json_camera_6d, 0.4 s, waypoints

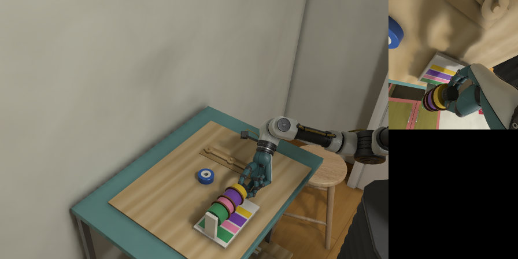R 153 184 1265, -62 47 -62, 24 87 43, 27, tips 13 24 124, 24 67 125, 6 67 125, -10 42 57, -22 41 52. Base. Camera 1021, 2 -78 -62
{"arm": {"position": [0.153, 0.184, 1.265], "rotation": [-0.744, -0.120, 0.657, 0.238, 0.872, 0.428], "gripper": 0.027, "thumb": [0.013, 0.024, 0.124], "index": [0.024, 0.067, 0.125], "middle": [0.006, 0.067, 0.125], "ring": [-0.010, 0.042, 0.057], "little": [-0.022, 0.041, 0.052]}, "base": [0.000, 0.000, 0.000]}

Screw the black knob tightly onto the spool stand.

{"arm": {"position": [0.153, 0.184, 1.265], "rotation": [-0.457, 0.428, 0.779, 0.642, 0.765, -0.043], "gripper": 0.026, "thumb": [0.014, 0.025, 0.124], "index": [0.024, 0.067, 0.125], "middle": [0.006, 0.067, 0.125], "ring": [-0.010, 0.042, 0.057], "little": [-0.021, 0.041, 0.052]}, "base": [0.000, 0.000, 0.000]}
